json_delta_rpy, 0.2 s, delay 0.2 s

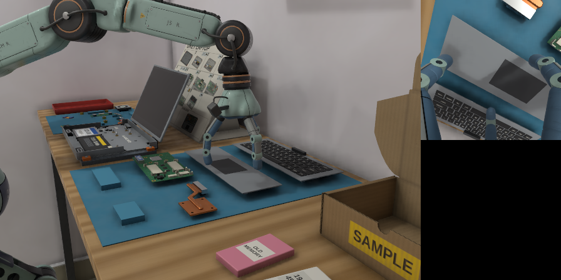R 524 -437 53, -1 -12 -99, 0 99 -12, 123, tips 0 -70 147, 60 35 147, -60 35 146. Base. Camera 99 -1183 345, 41 87 -28, 90 -43 -2

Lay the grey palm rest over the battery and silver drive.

{"arm": {"position": {"x": -1.8, "y": 0.5, "z": -10.0}}}
